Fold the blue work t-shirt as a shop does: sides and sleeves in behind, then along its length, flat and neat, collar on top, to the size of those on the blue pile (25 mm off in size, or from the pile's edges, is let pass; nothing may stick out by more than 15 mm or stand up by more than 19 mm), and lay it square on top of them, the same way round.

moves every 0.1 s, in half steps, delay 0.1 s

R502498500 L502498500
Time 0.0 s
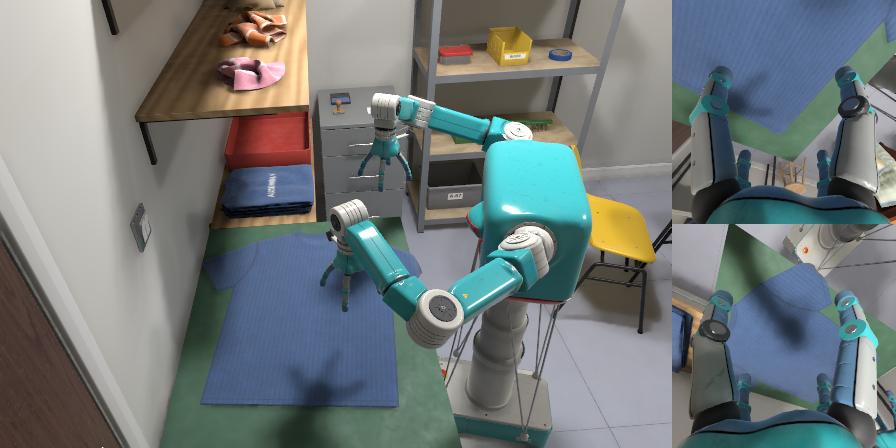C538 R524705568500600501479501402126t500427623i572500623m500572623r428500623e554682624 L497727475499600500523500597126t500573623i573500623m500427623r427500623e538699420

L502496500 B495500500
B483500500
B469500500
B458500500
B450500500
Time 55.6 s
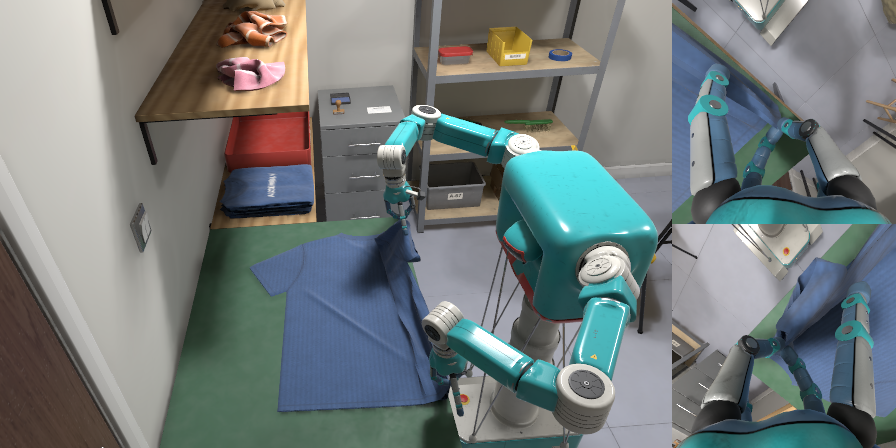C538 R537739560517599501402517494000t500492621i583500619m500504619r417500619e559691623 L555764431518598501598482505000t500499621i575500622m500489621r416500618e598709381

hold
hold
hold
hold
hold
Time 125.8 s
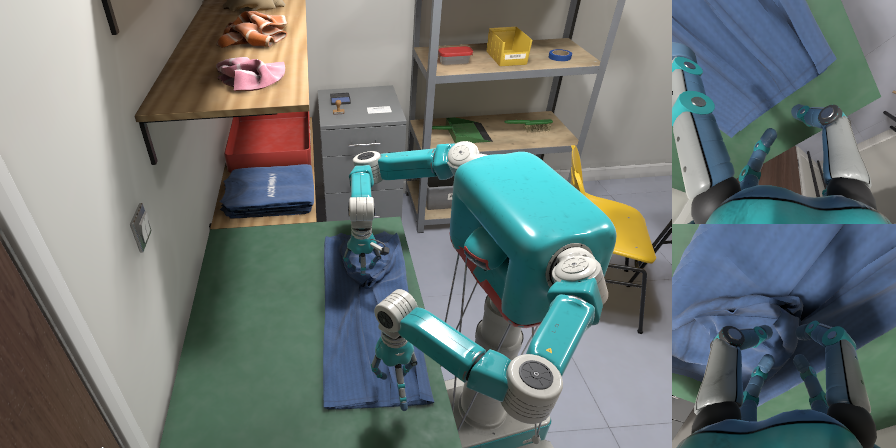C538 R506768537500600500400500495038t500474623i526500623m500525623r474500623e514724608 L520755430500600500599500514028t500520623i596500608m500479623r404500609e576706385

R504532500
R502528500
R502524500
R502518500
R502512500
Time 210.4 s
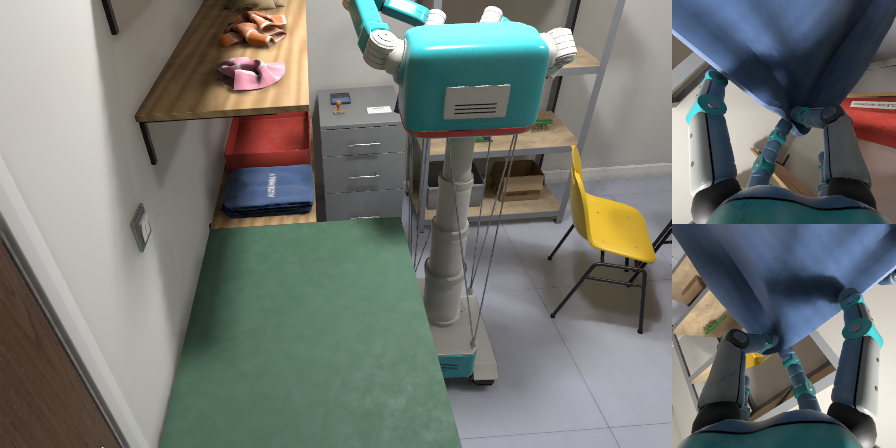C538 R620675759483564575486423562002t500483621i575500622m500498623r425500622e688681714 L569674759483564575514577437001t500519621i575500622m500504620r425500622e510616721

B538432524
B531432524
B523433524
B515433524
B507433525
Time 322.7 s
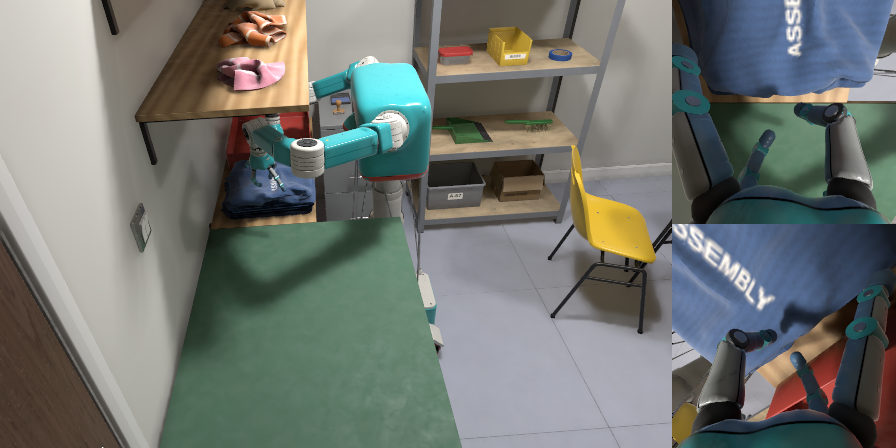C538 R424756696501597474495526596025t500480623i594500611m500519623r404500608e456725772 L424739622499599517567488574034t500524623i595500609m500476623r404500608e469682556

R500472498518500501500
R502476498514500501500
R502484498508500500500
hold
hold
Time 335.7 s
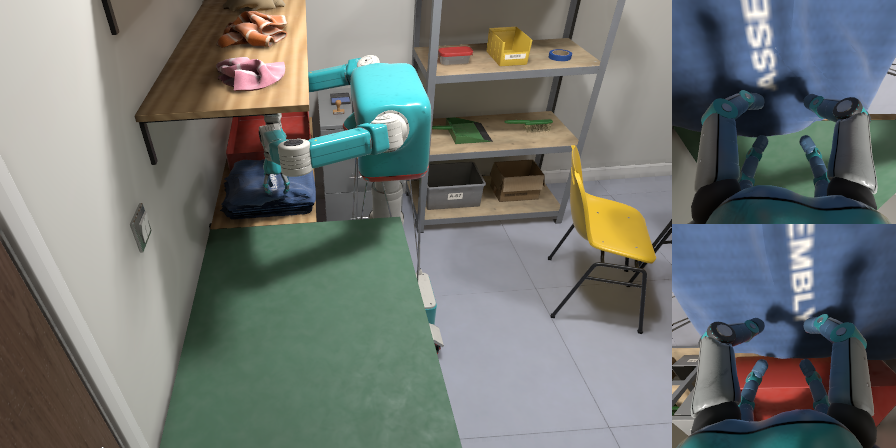C538 R427755688500600501426500567060t500463623i537500623m500537623r463500623e446708757 L432755634501600500567500574060t500537623i537500623m500463623r463500623e459688569

hold
hold
R502504500 L500504500
R502512500498500500500 L500510502
R502518500 L500514502
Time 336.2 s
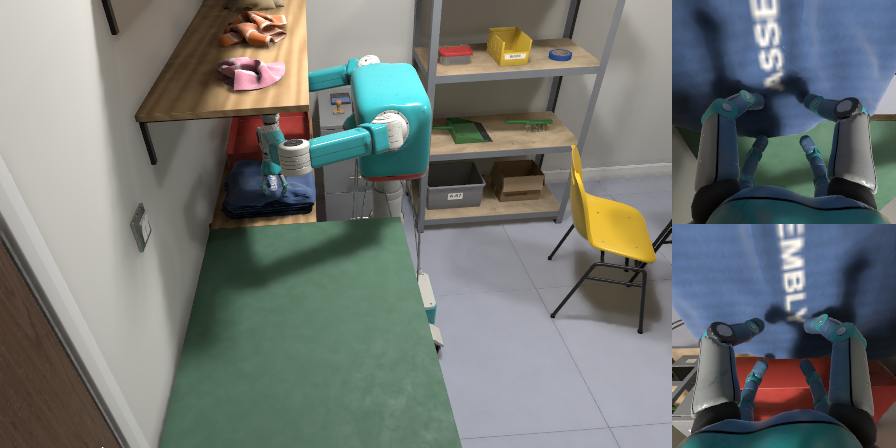C538 R425756688500600501426500567060t500463623i537500623m500537623r463500623e446708756 L430756634500600500567500574060t500537623i537500623m500463623r463500623e459689569

R504520502 L500518504
R504522500 L500520504500498502500
R502524500500498502500 L500520502
R502520500 L502516502
R502512500498500500500 L502512502
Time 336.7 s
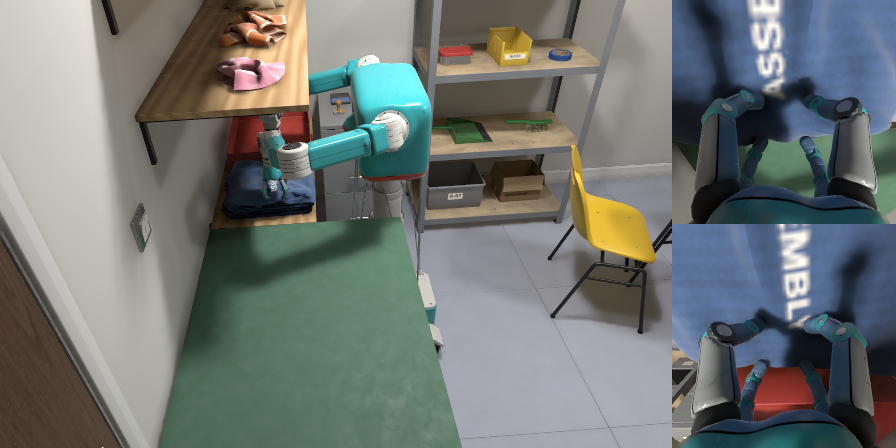C538 R426763688500600500425500566060t500463623i537500623m500537623r463500623e447712757 L430762635500600500566500575060t500537623i537500623m500463623r463500623e459692570

R502504500 L500506502
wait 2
Li501500500
R502500500
Rm500500499r501500499 L502500500
Rt500500499 L502502500
R500502500 Li502500500
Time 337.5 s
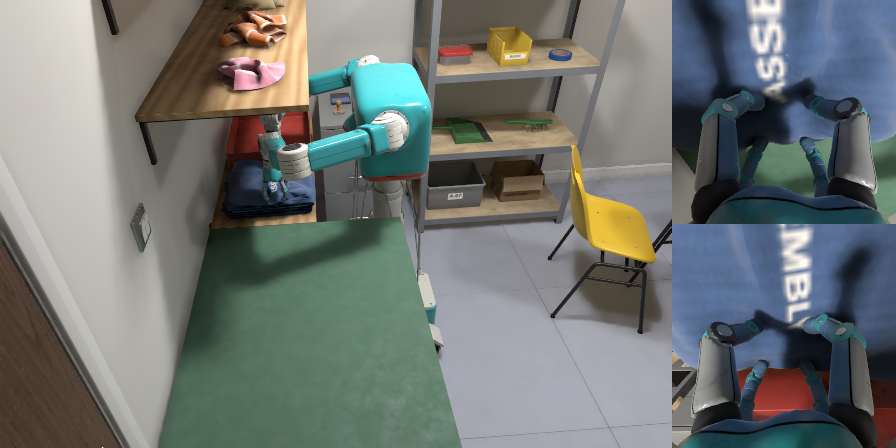C538 R426764688500600499425500566059t500463623i536500623m500536623r463500623e447713757 L430763635499600500566501575060t500537623i536500623m500463623r463500623e458693571

Rm500501500
Lt500501501
Ri501500500 L502502500
R502500502t500500501m500501501r500500501 Li502500501
hold
L502502500m500500499
R500502500t500499500 Lt500501500
hold
Ri501500500 Lr500500501
R502500502 Lm500499501
Lt500501500
Li503500501
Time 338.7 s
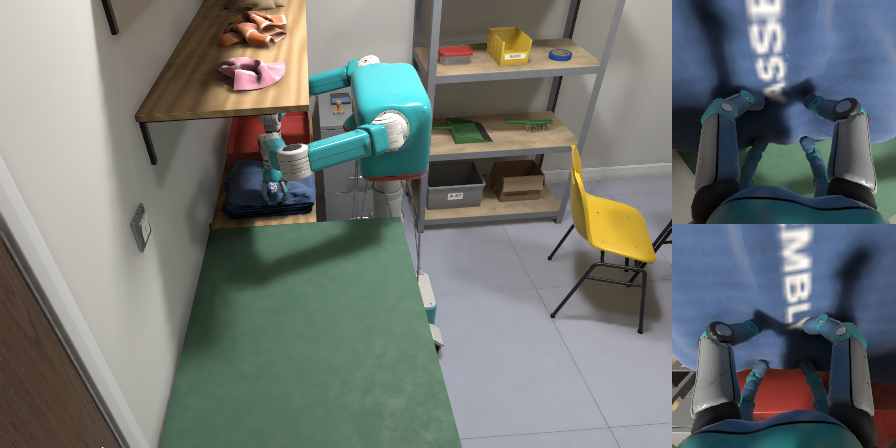C538 R426765688500600499425500566060t500463623i536500623m500537623r464500623e447713757 L430764635499600500566501575060t500536623i536500623m500463623r463500624e458693571

R502496502m500501501 L502498500
R502488502 L502490498
R500480502502500500500i501500500r499500500 L502482498500500498500
R500472502i501500500 L502474498t500501500r500500499
R496466500 L498468498i501500500
R488464500i499500500m500499499 L490466496t500499500i499500499
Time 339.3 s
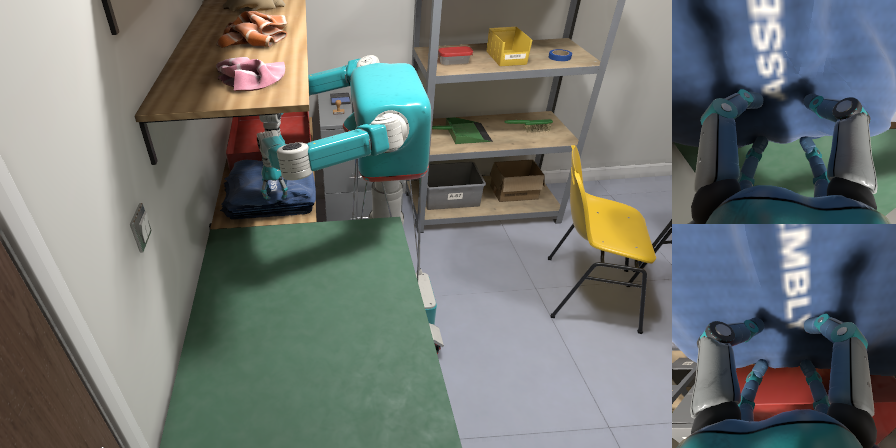C538 R426762689500600500425500566061t500463623i537500623m500538624r463500623e447712757 L430761635500600500566500575061t500537623i539500624m500463623r463500624e459692570

R478470501500500498500t500501500i499500500 L480472495t500499500i498500499
R470478499 L472480495
R468486499 L470486495
R468492499 L470492495500502500500
R466494499 L470496495
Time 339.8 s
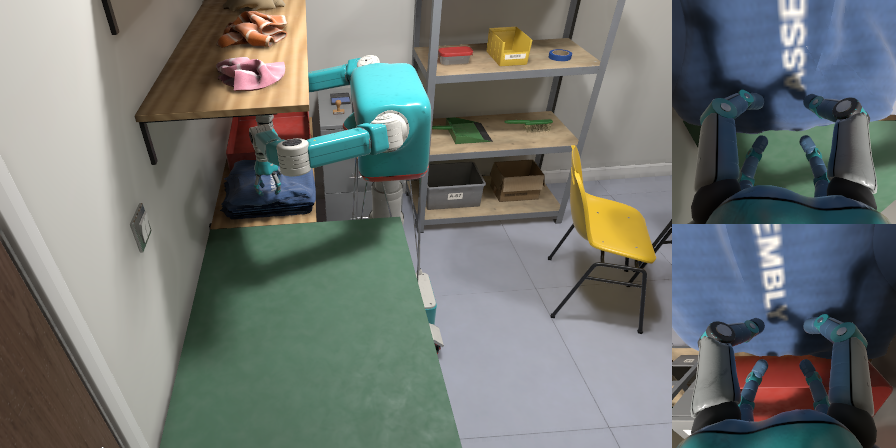C538 R419755689501600500425501566059t500463623i537500623m500537623r463500623e446708755 L424755633501600500566500575060t500537623i537500623m500463623r463500623e458689571

R466496497 L470498497
R466498497 L468498497
R464498497 L466498497
R464498497 L466498497
R468496495 L470498499
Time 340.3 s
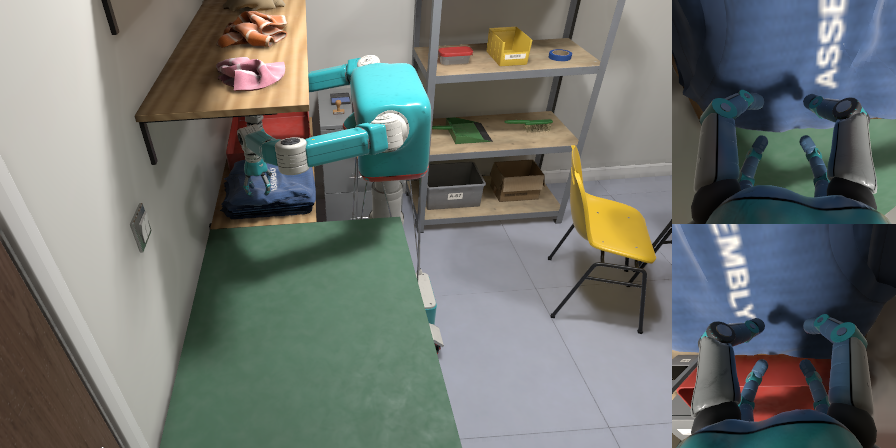C538 R409755688501600500425501567059t500464623i537500623m500537623r463500623e445706749 L414755632501600500567499574060t500537623i537500623m500463623r463500623e456690575

R472496497 L474496499
R478498497 L480496497
R486498499 L488498498
L496498500
hold
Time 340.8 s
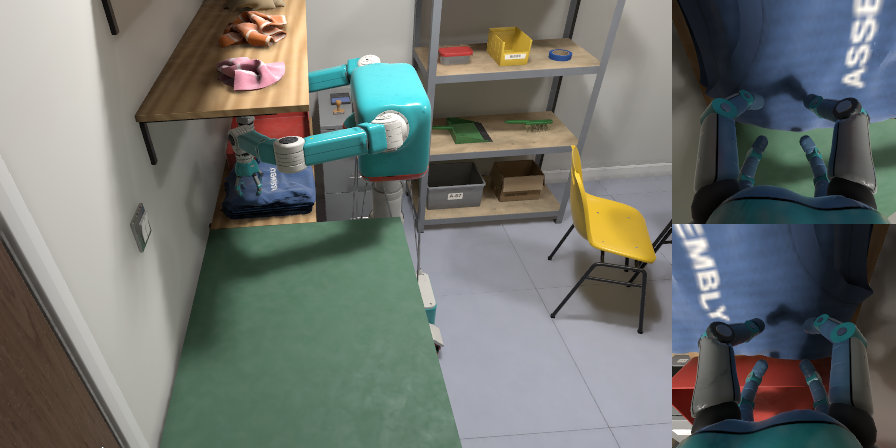C538 R401755687501600500425500567059t500464623i537500623m500537623r463500623e444704744 L408755632501600500567500574060t500537623i537500623m500463623r463500623e455691578

hold
hold
R502504500 L502504500
R500510498 L502510500
R500516498 L504516500
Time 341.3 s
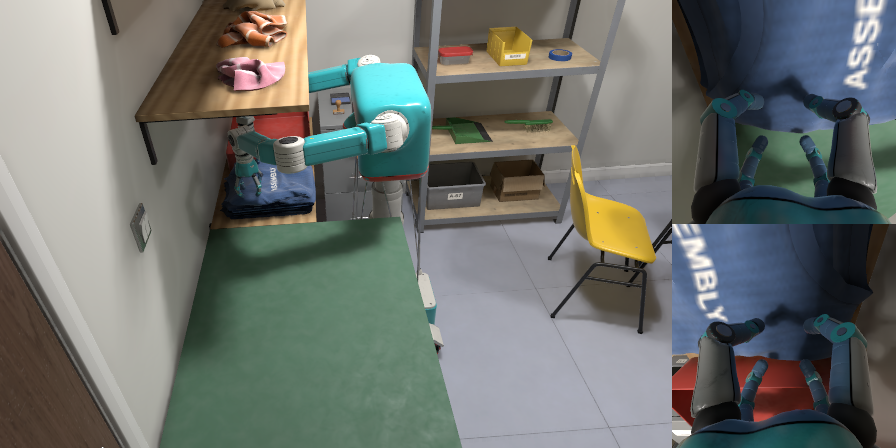C538 R401756687501600500425500566059t500464623i537500623m500537623r463500623e444705744 L407756632501600500567500574060t500537623i537500623m500463623r463500623e455691578

R500522500500502502500 L504520502
R500524502 L504522504
R502522500 L504520504500498502500
R502518498 L504518500
R502514500 L502514500
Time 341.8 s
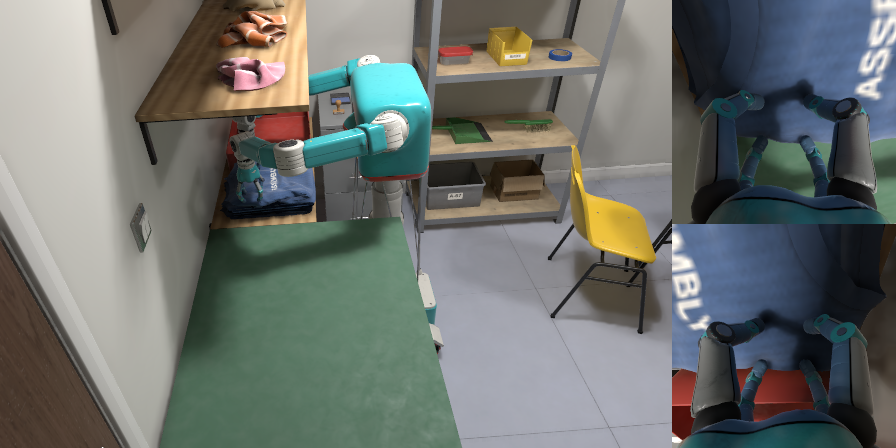C538 R401763687500600500426500567059t500464623i537500623m500537623r463500623e445708744 L408762633500600500566500575060t500536623i537500623m500463623r464500623e455694579

R500508500 Lm500501500
R500502500t500499500 Li500500501
Lt500501500i501500501
Rr501500500 Lr499500501
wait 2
R502500500
Rm500500501 L504504500i502500501
R500502500t500499501i501500501
L502502498
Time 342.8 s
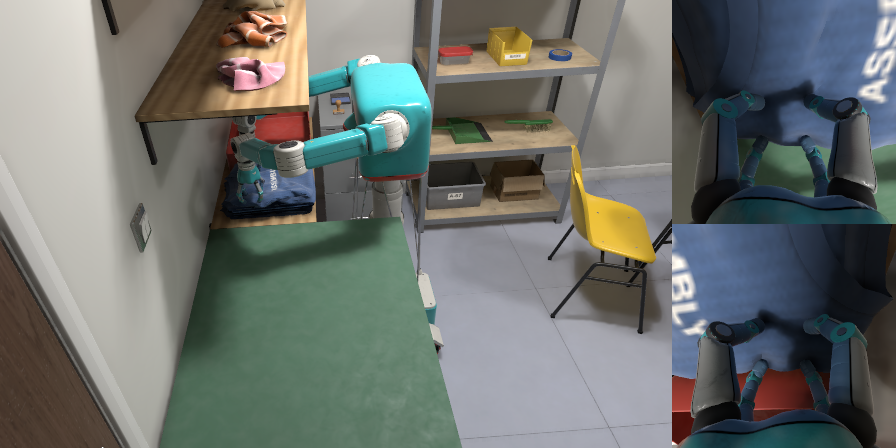C538 R401764687500600500426500567060t500464623i537500623m500537623r464500623e445709743 L408763633499600500566500575060t500537623i536500623m500463623r463500624e455695579

R502500500
R502500500r499500500 Li502500501
Rt500498500
Lr500500499
R502502500
Rm500500499 L502504500
Rt500499500i500500499 Lr499500500
Li503500501
hold
Ri501500500m500499500
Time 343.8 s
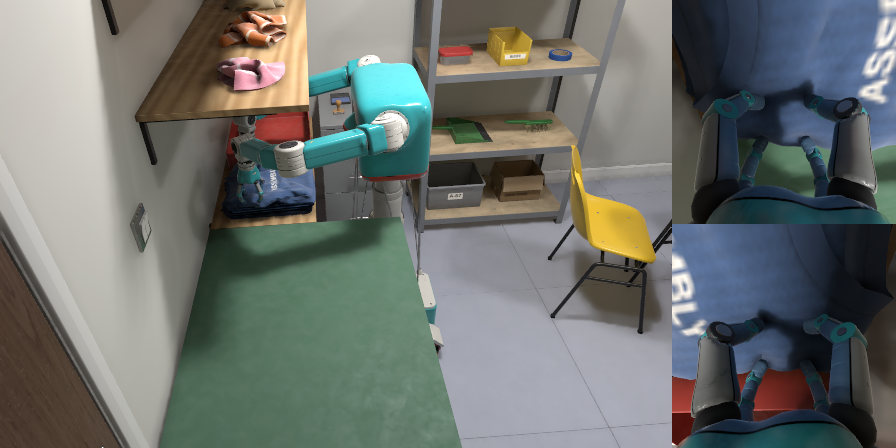C538 R401765687500600500426500567060t500463623i536500623m500537623r463500623e445709743 L408763633499600500566500575060t500537623i536500623m500463623r463500623e455695579

R502496500t500499500 L504498498r499500501
R500484500 L504488498
R500470502 L502476498500500498500
R502458502m500500501 L502464498500502498500i502500500
R510450506496500500500t500501500 L508456494502502498500r501500500
R519446515492500498500 L517452487506500498500i499500499
